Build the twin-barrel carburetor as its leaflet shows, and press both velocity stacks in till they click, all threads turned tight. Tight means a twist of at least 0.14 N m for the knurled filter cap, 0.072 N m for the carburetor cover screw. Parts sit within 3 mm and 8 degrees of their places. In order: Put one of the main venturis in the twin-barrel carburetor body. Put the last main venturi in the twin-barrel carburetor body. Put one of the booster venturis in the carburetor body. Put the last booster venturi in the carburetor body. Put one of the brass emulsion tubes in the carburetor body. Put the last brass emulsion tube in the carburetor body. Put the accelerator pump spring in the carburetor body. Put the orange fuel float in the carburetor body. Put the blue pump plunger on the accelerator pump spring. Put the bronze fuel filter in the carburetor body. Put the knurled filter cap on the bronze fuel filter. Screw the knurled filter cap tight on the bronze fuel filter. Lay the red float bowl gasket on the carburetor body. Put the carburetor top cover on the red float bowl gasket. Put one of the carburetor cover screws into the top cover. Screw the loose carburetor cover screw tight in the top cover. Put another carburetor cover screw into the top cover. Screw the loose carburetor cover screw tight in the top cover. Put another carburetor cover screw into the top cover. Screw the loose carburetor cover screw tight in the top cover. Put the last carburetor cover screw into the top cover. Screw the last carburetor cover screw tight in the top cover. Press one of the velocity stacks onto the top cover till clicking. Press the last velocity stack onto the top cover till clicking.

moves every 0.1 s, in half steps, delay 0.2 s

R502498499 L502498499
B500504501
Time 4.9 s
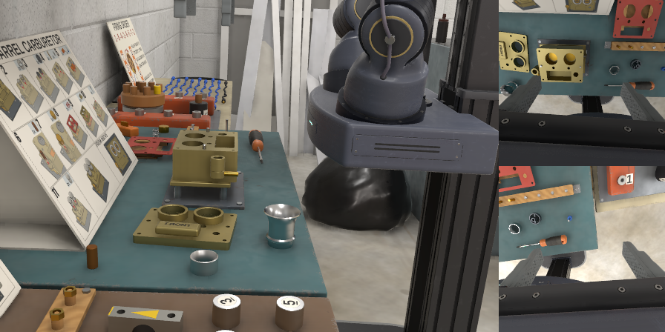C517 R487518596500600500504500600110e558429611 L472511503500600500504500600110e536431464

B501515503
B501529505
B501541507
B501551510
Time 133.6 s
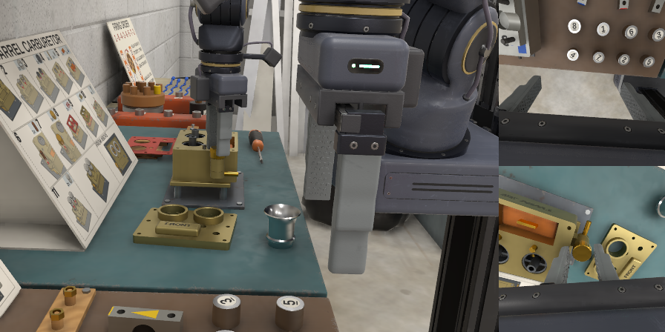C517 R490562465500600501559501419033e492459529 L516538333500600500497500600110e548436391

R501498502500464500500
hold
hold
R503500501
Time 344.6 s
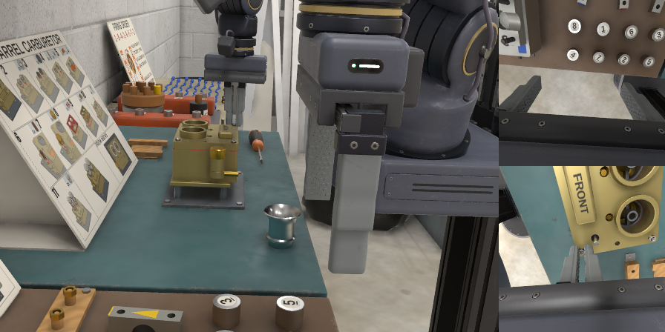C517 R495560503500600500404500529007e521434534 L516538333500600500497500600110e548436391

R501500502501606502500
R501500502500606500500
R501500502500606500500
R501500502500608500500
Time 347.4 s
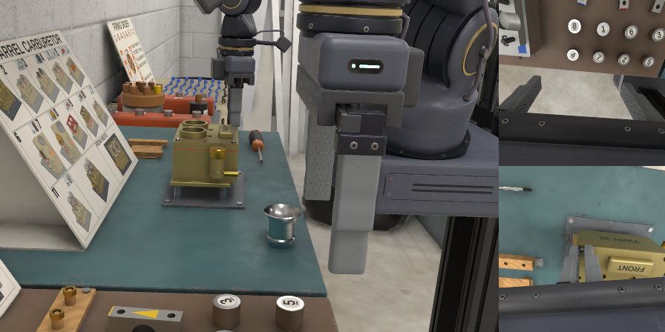C517 R495560503500600500522500402007e542440486 L516538333500600500497500600110e548436391

hold
R501498502
R501490502
R501482502
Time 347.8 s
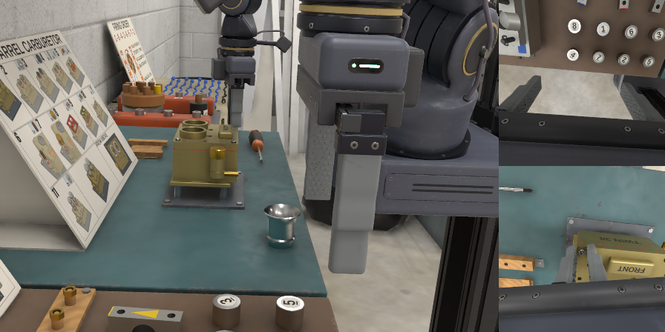C517 R495560503500600500522500402014e542440486 L516538333500600500497500600110e548436391

R503486501
hold
hold
R501498502500456500540
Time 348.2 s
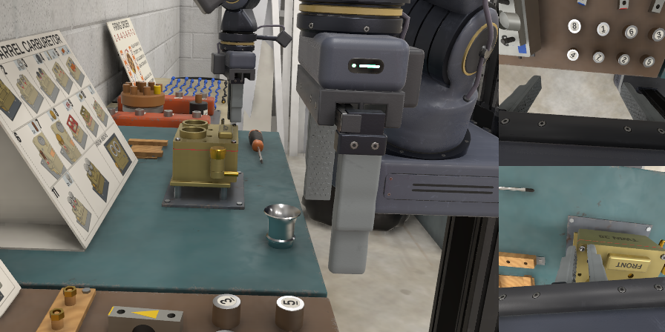C517 R495557503500600500522500403014e544440487 L516538333500600500497500600110e548436391

R501498502500412500540
R501496502500396500540
R501496502500396500540
R503496501500396500528
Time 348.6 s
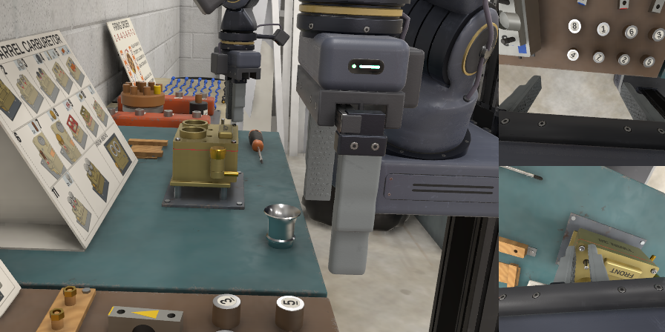C517 R495557503500600500560500420031e542436494 L516538333500600500497500600110e548436391

R503496501500398500500
R501496502500394500500
R501496502500396500500
R501496502500398500500
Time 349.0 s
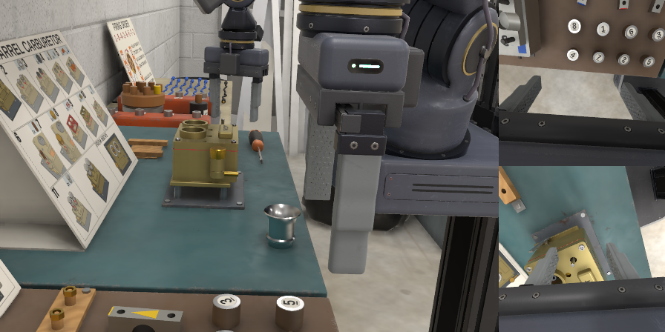C517 R495556503500600500599500489067e538432505 L516538333500600500497500600110e548436391

R503496501500396500500
R503496501498398501500
R502498504500398500500
R502498504500398500500
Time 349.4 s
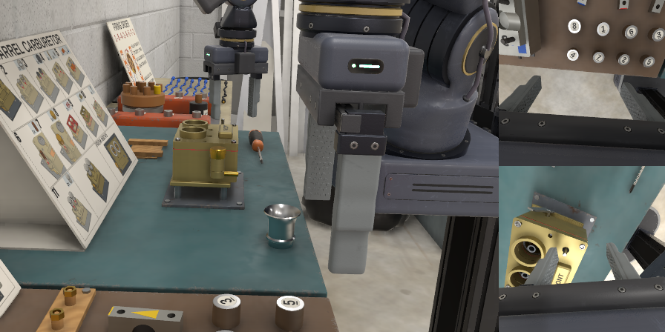C517 R495556503500600500577500563067e534430515 L516538333500600500497500600110e548436391

R503496501500398500500
R503496501500396500500
R503496501500396500500
R501496502500396500500e486502530
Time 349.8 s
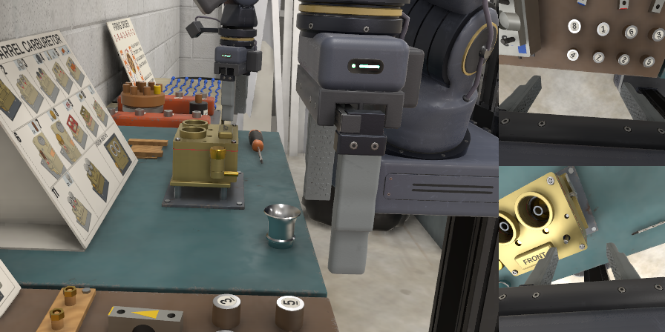C517 R495555503500600500510500600067e531430524 L516538333500600500497500600110e548436391

R502496504500396500500
R503496501500396500500
R503496501500396500500 L503498503
R503498503500396500500
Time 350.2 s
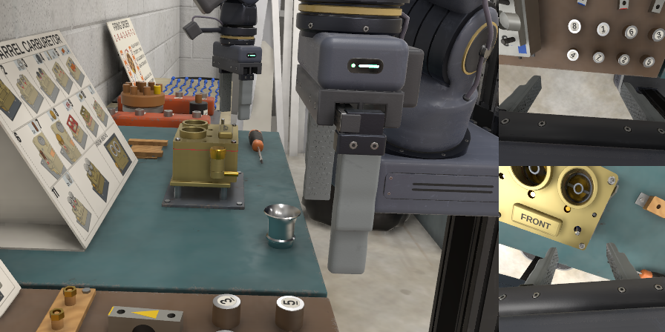C517 R495555503500600500436500577067e528431531 L516538333500600500497500600110e548436391

R503496501500402500500
R504488494500426500500
R506482484500456500500
R510486472500468500500
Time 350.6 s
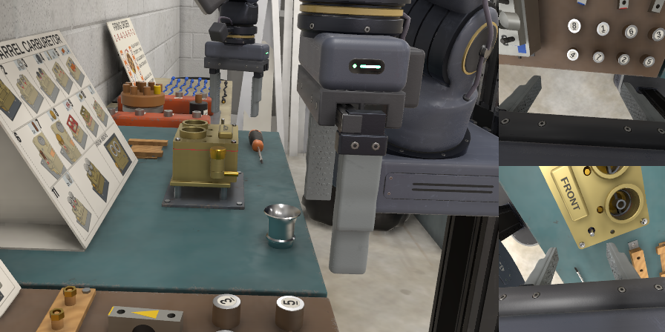C517 R495554502500600500401500512067e526432538 L516538334500600500497500600110e548436391

R513494462500468500500
R515500453500466500500
R518502445500464500500
R521506437500466500500
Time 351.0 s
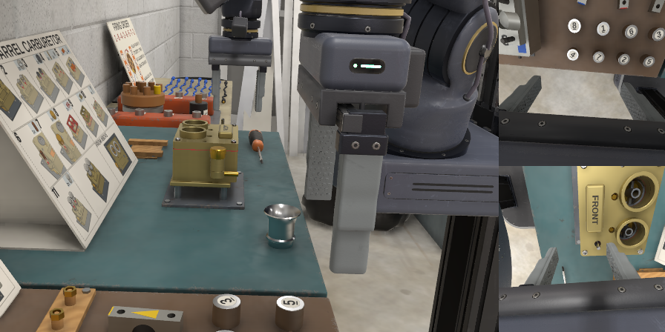C517 R497552495500600500401500485067e525432535 L516538334500600500497500600110e548436391

R524510432498466501500
R522512428498466501500
R523514425500466500500
R525518420500464500500
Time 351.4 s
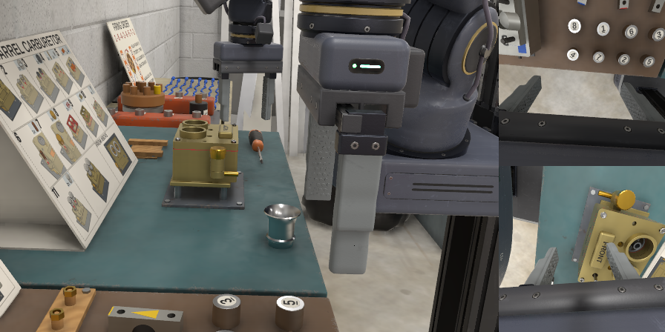C517 R502553480500600500409500459067e520435525 L516538333500600500497500600110e548436391

R525520420498464501500e485522433
R523520421498466501500e488524434
R525520420500464500500e488530436
R524520423499464498500e488532440
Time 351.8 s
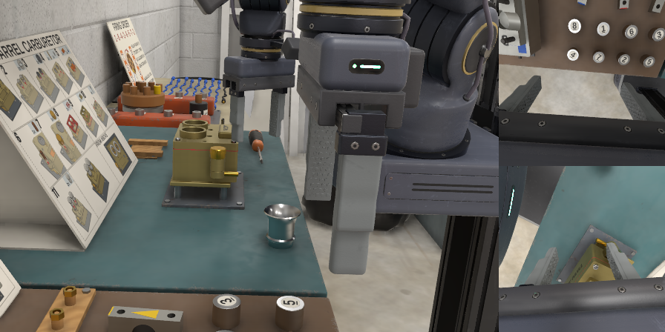C517 R507558463500600500423500436067e517440510 L516538333500600500497500600110e548436391

R524520427497464499500e489532442
R521520435498466501500e489532448
R520522440498466501500
R517520447498464501500
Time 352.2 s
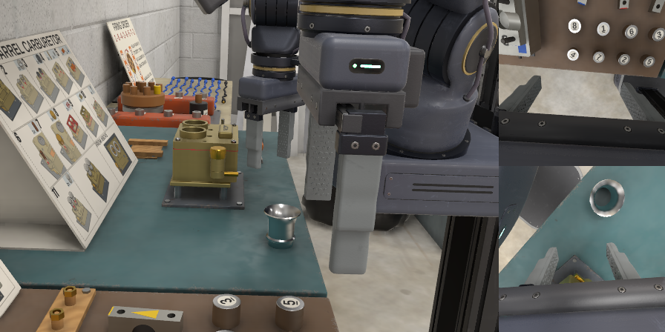C517 R512562446500600500444501417067e514447497 L516538333500600500497500600110e548436391

R514516455498466501500
R511516465500470500500
R509514475500476500500
R505508487498486501500
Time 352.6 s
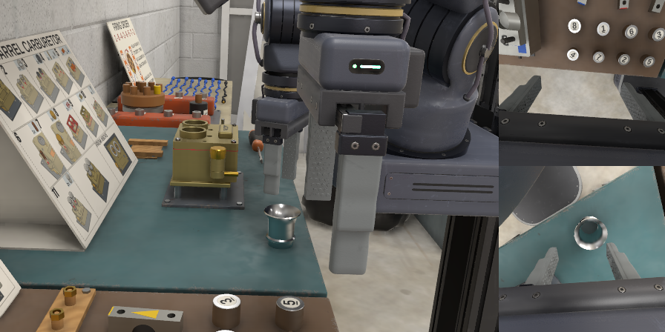C517 R515567434500600500467500405067e512454489 L516538333500600500497500600110e548436391

hold
hold
R503498501500500500500
hold
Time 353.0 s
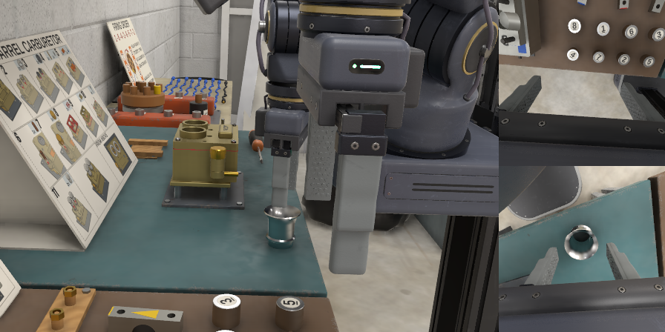C517 R516569431500600500476500403067e512455488 L516538334500600500497500600110e548436391

hold
R500514504
R500528504
R500532504
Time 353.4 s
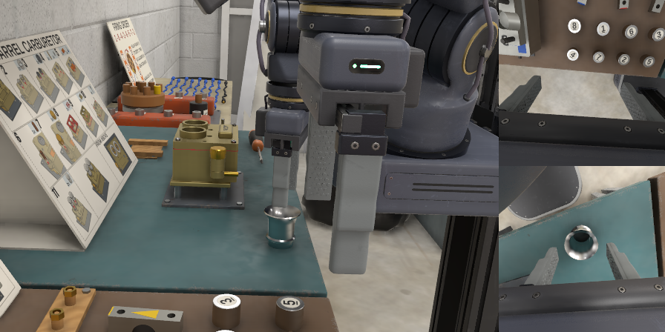C517 R516569431500600500476500403067e512456487 L516538333500600500497500600110e548436391

R501528502
R503522501
R503516501
R501510502
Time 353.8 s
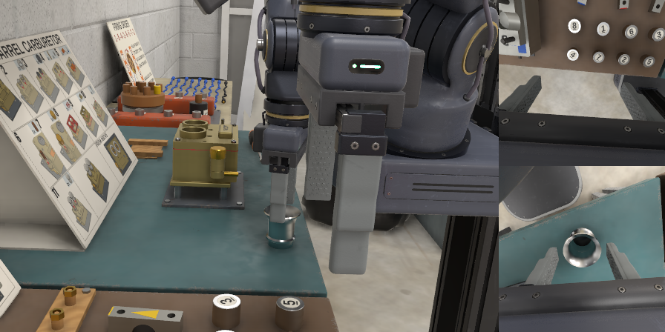C517 R515576432500600500476500403067e511460484 L516538333500600500497500600110e548436391

hold
hold
hold
R503498501500500500460
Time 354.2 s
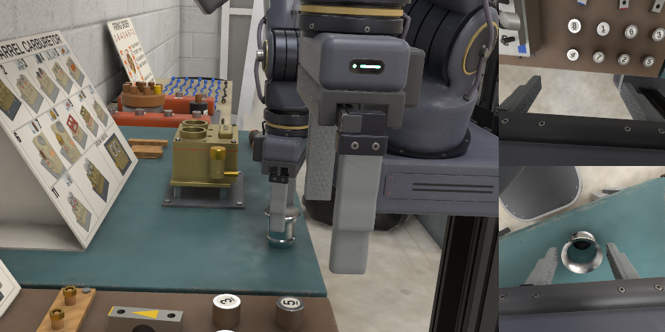C517 R515578432500600500476500403067e511460484 L516538334500600500497500600110e548436391

R503498501500500500460
R501498502500500500460
hold
R501498502498500501460
R503498501498500501490
R502490504500500500490
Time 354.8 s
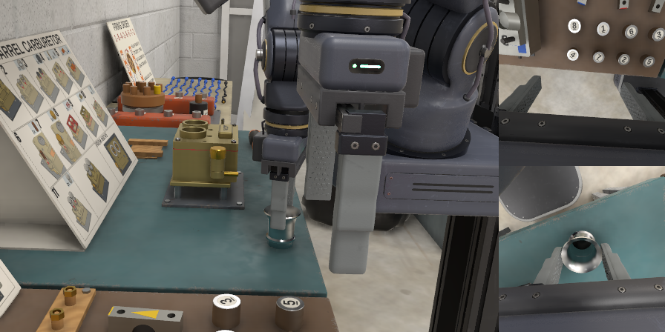C517 R515578432500600500476500403050e511460484 L516538333500600500497500600110e548436391

R500472504500500500490
R493454514
R485442526
R473436539
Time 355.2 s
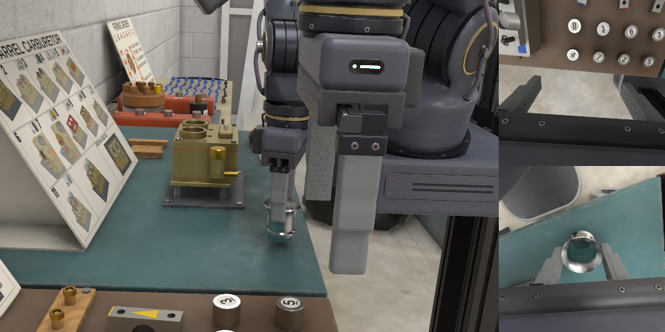C517 R515572433500600500476500403050e511457487 L516538333500600500497500600110e548436391

R461434553
R453438565
R449444571
R446448574
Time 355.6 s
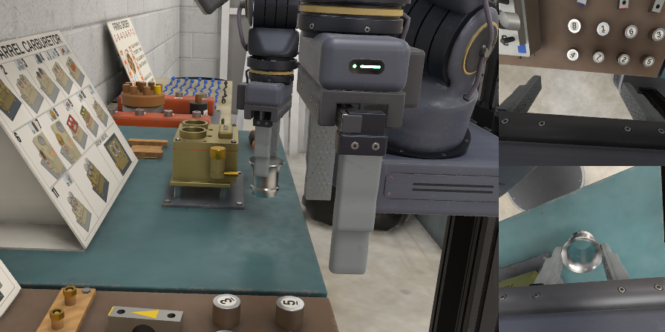C517 R506558444500600499476499403050e509448503 L516538334500600500497500600110e548436391

R445452575
R443458576
R443462578
R448470573
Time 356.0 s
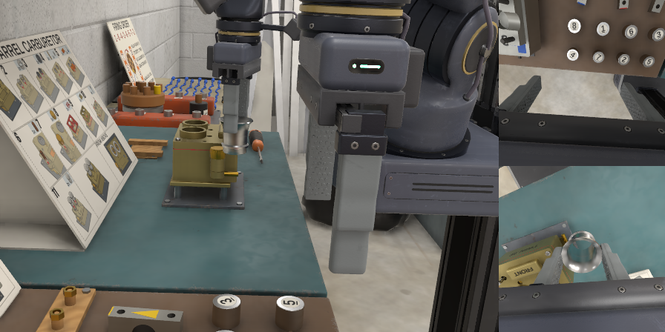C517 R493548460500600499476499403050e509443522 L516538334500600500497500600110e548436391

R450476568
R457486559
R464496549
R474506537
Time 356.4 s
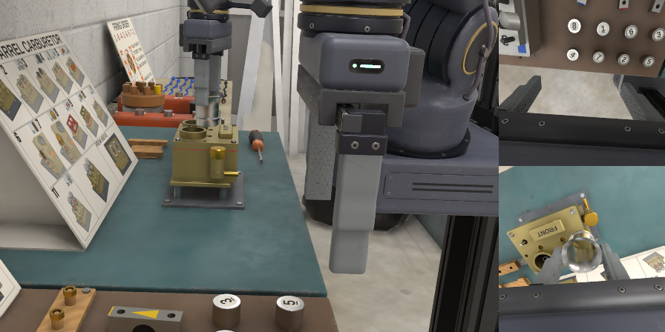C517 R482543474500600499476499403050e510441535 L516538334500600500497500600110e548436391

R484516524
R494518511
R500510504
hold
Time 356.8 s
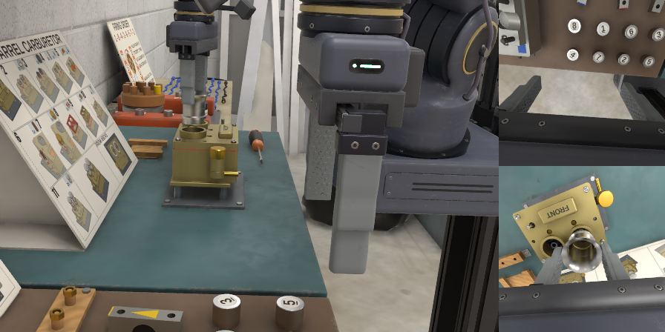C517 R478546480500600500476500403050e508442537 L516538334500600500497500600110e548436391

hold
R503502501
R503508501
R503508501
R503504501
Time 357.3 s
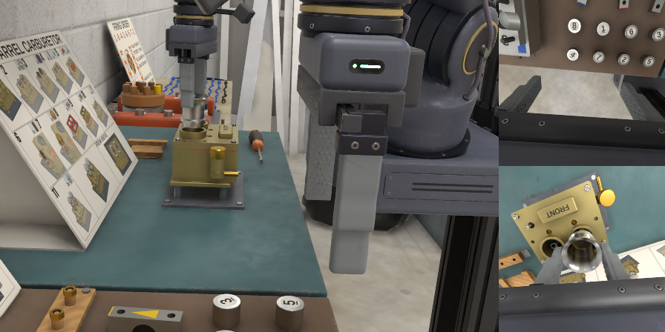C517 R478547480500600500476500403050e508443537 L516538334500600500497500600110e548436391

R503504501
R501504502
hold
hold
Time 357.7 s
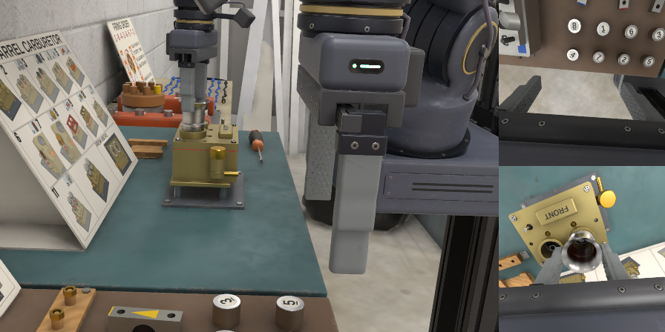C517 R478548480500600500476500403050e507443536 L516538334500600500497500600110e548436391

hold
R503502503
R503508503
R503512501
R501512502
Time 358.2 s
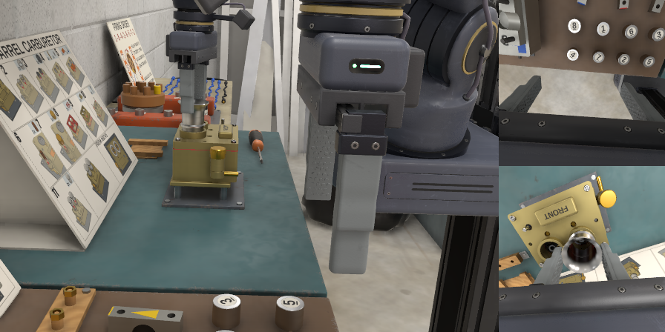C517 R478549480500600500476500403050e507443536 L516538334500600500497500600110e548436391

R503514501
R503520501
R503524503
R503524503
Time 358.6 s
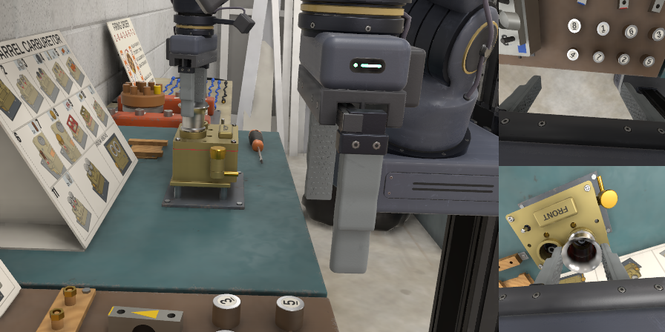C517 R478550480500600500477500403050e506444535 L516538334500600500497500600110e548436391

R503520503
hold
hold
R503508503
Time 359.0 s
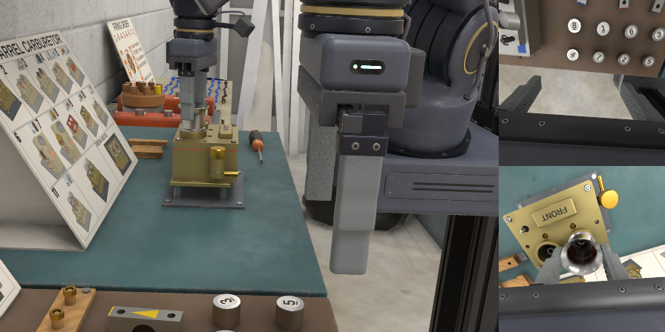C517 R478551480500600500477499403050e506444535 L516538334500600500497500600110e548436391

R503500503
R503494503
R503490503
hold
hold
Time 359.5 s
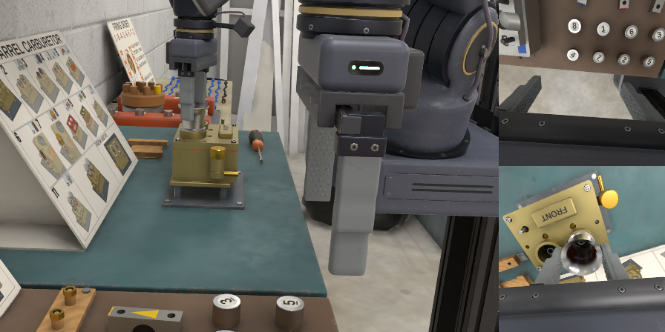C517 R478551480500600499476499403050e506444535 L516538333500600500497500600110e548436391

R503490503502500499510
hold
hold
hold
hold
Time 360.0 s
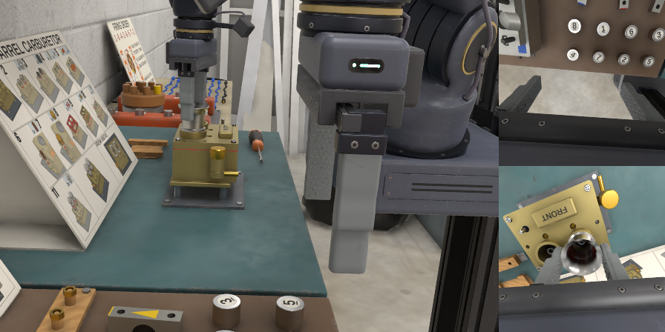C517 R478551480500600500477500403050e506444535 L516538333500600500497500600110e548436391

hold
R500498500
R501488502
R503478501
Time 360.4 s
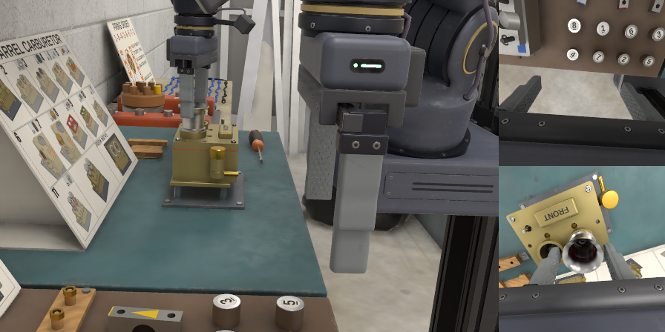C517 R478550480500600500476500403060e506444536 L516538334500600500497500600110e548436391

R503476501
R501480502500508500500
R501488502500542500500
R503494503500580500500
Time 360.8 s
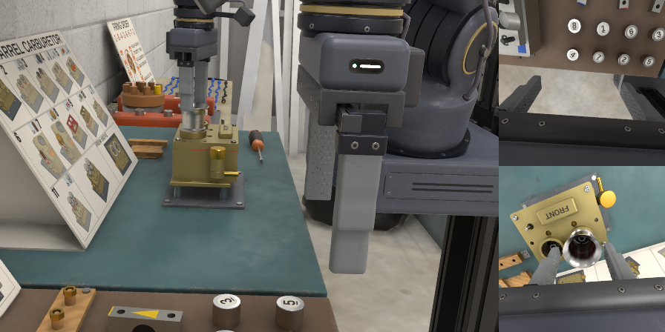C517 R478546480500600500476500403060e508442537 L516538334500600500497500600110e548436391

R503496503500596500500
R503496501500598500500
R501496502500600500500
R501496502500602500500e523486471
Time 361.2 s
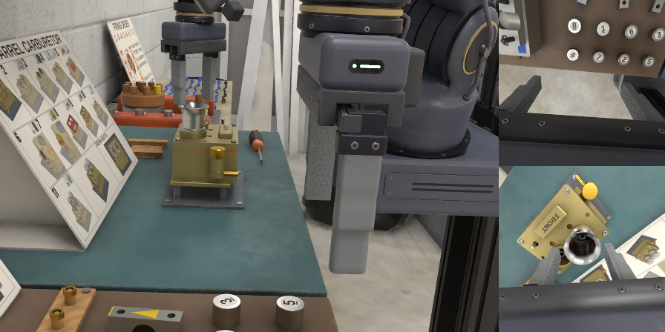C517 R478545480501600500426501432060e512439533 L516538333500600500497500600110e548436391

R501496502500600500500
R503496501500598500500
R503496503500596500500
R502496504500594500500
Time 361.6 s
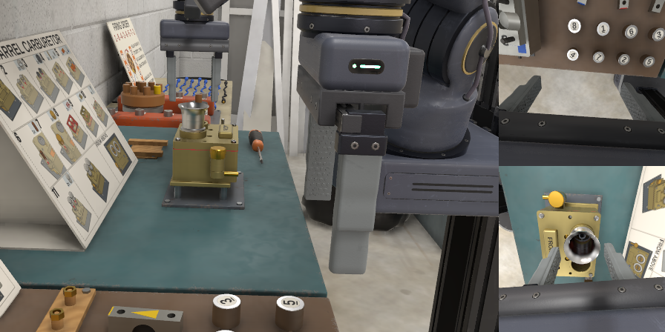C517 R478544480501600500400501502060e517436527 L516538333500600500497500600110e548436391

R499490509498570501500
R499486518499544503500
R499490529497534503500
R496496532497534503500
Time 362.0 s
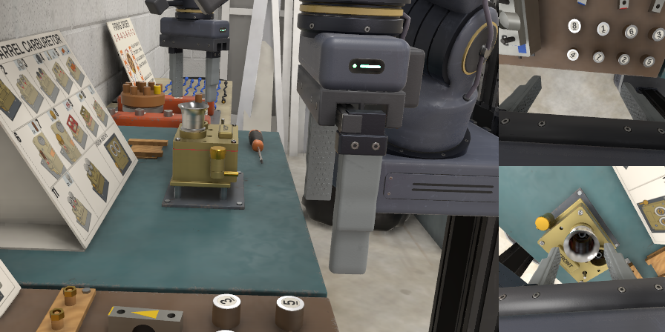C517 R478543481500600499419501559060e521434525 L516538333500600500497500600110e548436391

R491500541497538503500
R489504546497536503500
R483506553497536503500
R479508559497536503500
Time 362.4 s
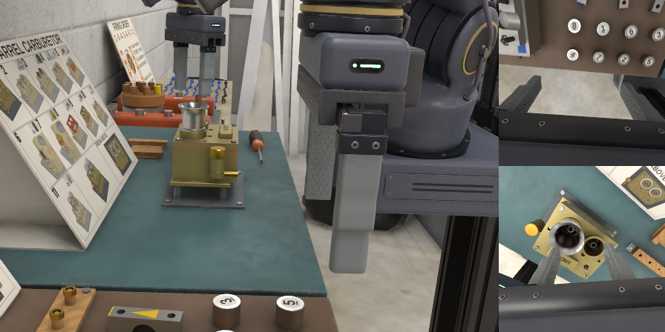C517 R476542488497600498438500579060e524433529 L516538334500600500497500600110e548436391

R472510564498536505500
R467514568500536504500
R462516570499536503500
R455518575498538505500
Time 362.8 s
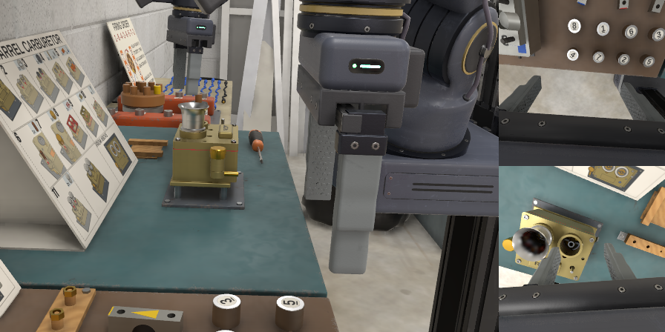C517 R470545501493600497462500593060e523433533 L516538334500600500497500600110e548436391

R450520577500538504500
R445520577500536504500
R440520579500536506500
R436522581500536506500
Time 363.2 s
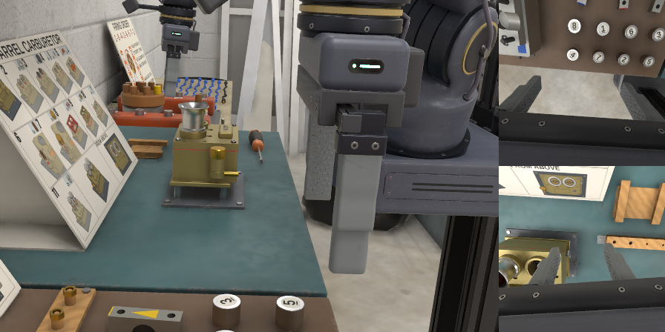C517 R460549517490600499490500600060e518436535 L516538334500600500497500600110e548436391

R435522577500536504500
R431524579502538504500
R428524577502536506500
R425522575502536506500
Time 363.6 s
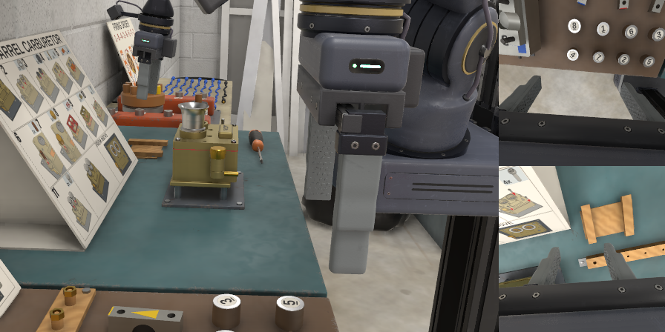C517 R445554534487599502518500598060e508443537 L516538334500600500497500600110e548436391

R425522570502536506500
R424522568502536506500
R425522566502536506500
R428520560502536506500
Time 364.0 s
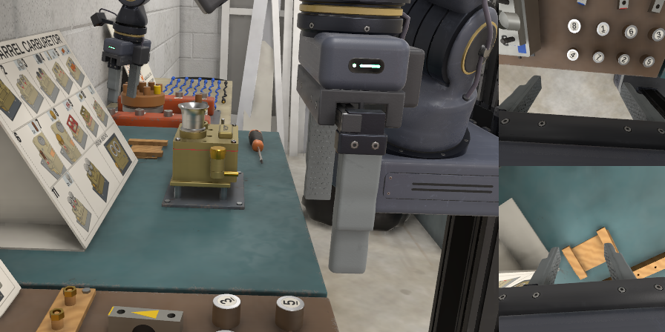C517 R428560551485599508545500589060e496454538 L516538334500600500497500600110e548436391

R430520555502538506500
R435518551504538505500
R444516543504536505500
R451514538504534505500
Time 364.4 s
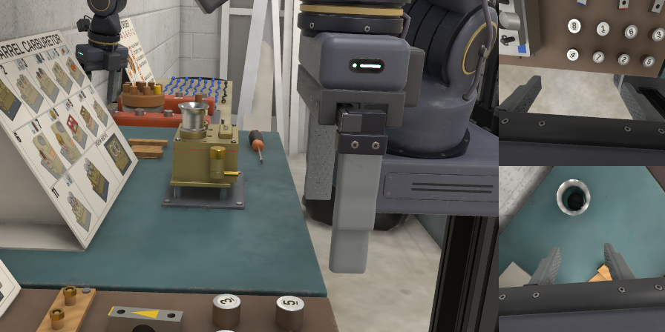C517 R412565563486598514569500573060e486470539 L516538334500600500497500600110e548436391

R460514529503528503500
R468512522501520502500
R484506513501512502500
hold
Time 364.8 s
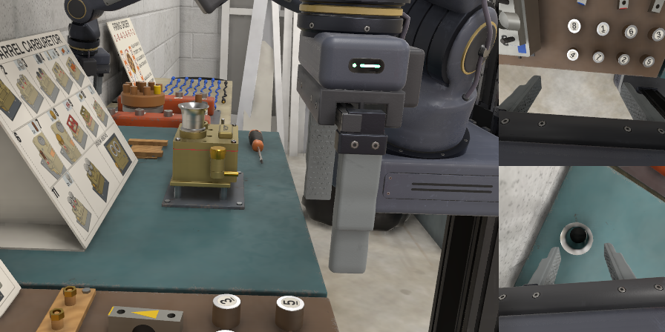C517 R401568571488597520584499555060e480485541 L516538334500600500497500600110e548436391

R502498499
hold
R502504499500498500506
R502520499
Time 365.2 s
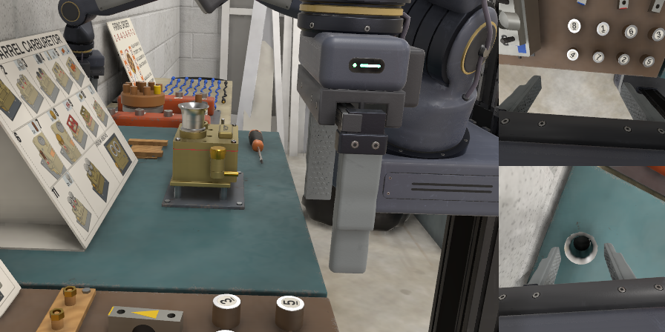C517 R400568572488597520586500551060e479487541 L516538334500600500497500600110e548436391

R502538499
R500538500
R502530499
R503514501
